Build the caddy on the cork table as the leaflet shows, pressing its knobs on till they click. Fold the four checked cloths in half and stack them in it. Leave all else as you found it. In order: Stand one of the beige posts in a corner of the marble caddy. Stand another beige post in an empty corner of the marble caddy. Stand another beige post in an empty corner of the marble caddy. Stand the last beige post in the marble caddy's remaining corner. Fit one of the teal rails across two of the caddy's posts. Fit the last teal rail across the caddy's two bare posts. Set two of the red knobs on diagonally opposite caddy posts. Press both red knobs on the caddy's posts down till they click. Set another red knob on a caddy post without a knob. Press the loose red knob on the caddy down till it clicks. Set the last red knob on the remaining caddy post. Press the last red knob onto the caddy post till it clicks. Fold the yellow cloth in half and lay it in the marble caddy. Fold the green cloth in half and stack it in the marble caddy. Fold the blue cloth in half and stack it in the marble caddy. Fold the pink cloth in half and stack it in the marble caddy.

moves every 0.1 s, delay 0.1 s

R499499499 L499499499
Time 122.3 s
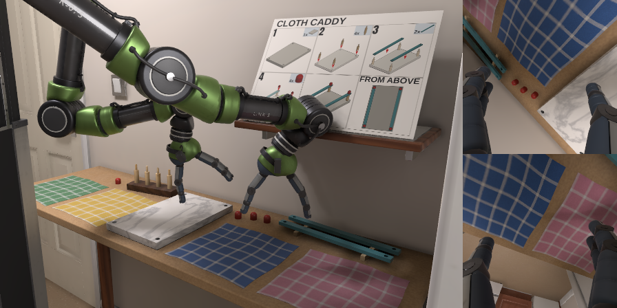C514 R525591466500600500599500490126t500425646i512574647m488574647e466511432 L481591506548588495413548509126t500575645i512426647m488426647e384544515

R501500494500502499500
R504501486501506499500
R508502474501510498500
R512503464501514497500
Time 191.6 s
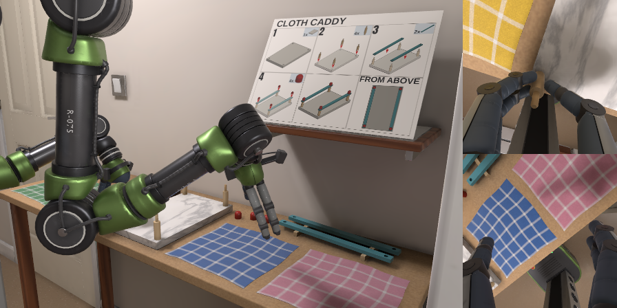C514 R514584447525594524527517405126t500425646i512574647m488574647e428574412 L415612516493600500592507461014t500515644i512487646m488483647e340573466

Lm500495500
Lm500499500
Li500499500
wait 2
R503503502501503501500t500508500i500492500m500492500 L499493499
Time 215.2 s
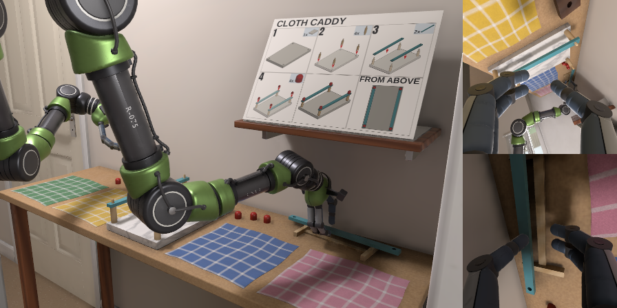C514 R565615496532593516440534428030t500476645i512523646m488523646e464571427 L410573570559574468578458546030t500524645i512477647m488477647e355572500

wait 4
R499500500
hold
hold
R502500503499501501500
R505501506498501502500
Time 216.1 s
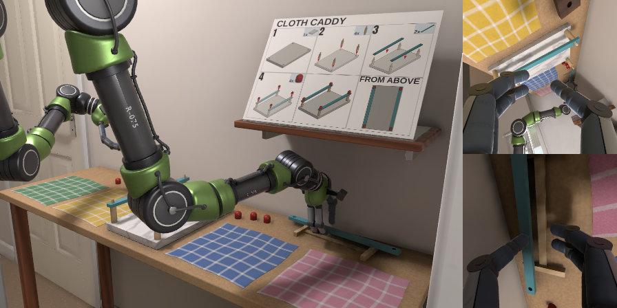C514 R565615497533593517440534428030t500476645i512523646m488523646e464571427 L410573570559574468578458546030t500524645i512477647m488477647e355572500

R509503509497501502500
R510504511496501503500
R511504512496501503500
R511504512496501504500
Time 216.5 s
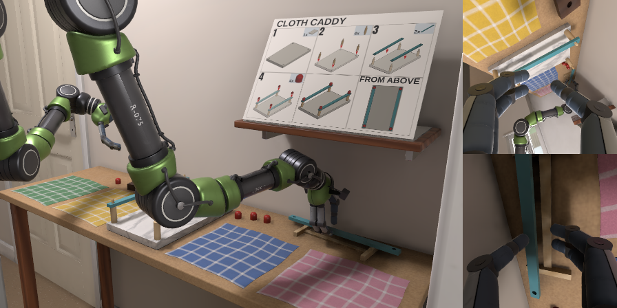C514 R567616499531594513438530428030t500476645i512523646m488523646e468570430 L410573570559574468578458546030t500524645i512477647m488477647e355572500

R509505509495501504500
R506505506494501505500
R503506503494501506500
R501506502494501506500
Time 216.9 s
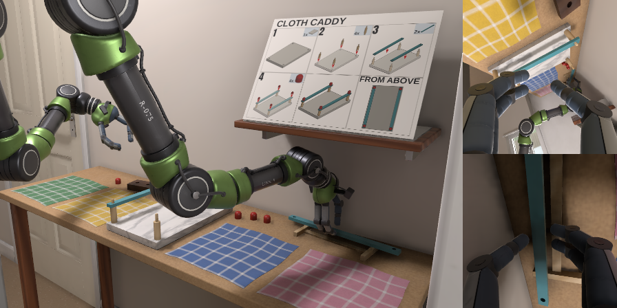C514 R570618503526596508436523427030t500476645i512523646m488523646e474566435 L410573570559574468578458546030t500524645i512477647m488477647e355572500

R501505501495501505500
R501504501495501504500
hold
R500501500498500502500
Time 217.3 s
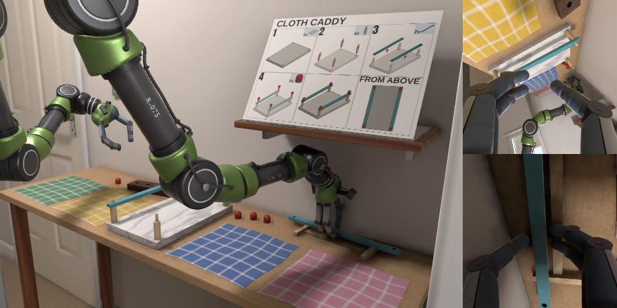C514 R571620503520598501434514426030t500476645i512523646m488523646e478564439 L410573570559574468578458546030t500524645i512477647m488477647e355572500

R499499499
R499499499
hold
hold
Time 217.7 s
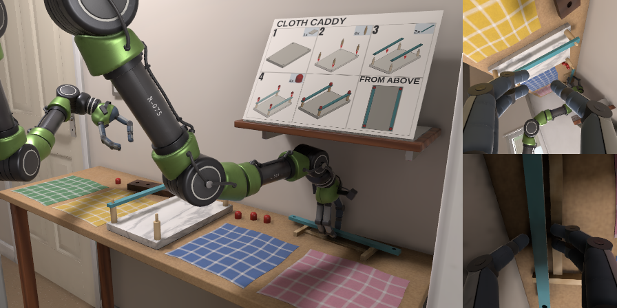C514 R571621503518598499434512426030t500476645i512523646m488523646e479563440 L410573570559574468578458546030t500524645i512477647m488477647e355572500

Rt500504500i500496500m500496500
hold
Ri500496500
Rt500504500i500496500m500496500
Ri500496500m500496500
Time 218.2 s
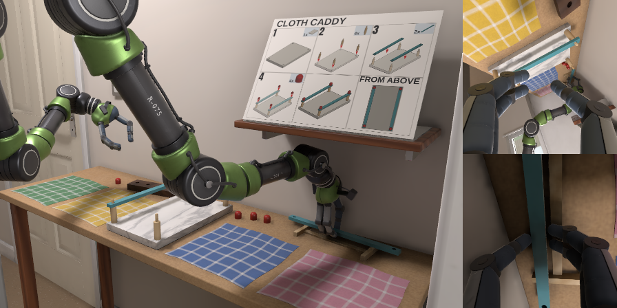C514 R571621503518598499434512426023t500480645i512519646m488520646e479563439 L410573570559574468578458546030t500524645i512477647m488477647e355572500

Rt500504500i500496500m500496500
Rt500499500i500495500m500496500
Rt500502499i500498499m500498499
Rt500511496i500492497m500493497
Rt500519492i500488495m500488495
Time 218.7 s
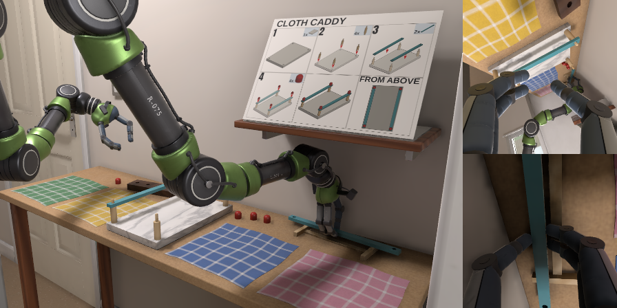C514 R571621503518598499434512426018t500481645i512516647m488516646e479563440 L410573570559574468578458546030t500524645i512477647m488477647e355572500

Rt500521491i500485494m500486495
Rm500485494
Rt500518492i500484493
hold
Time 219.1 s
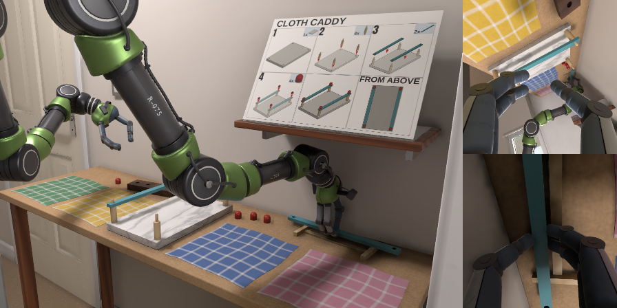C514 R571621503518598499434512426014t500484644i512516646m488516646e479563439 L410573570559574468578458546030t500524645i512477647m488477647e355572500

hold
R499496499
R499492499
R497489497
R495489494
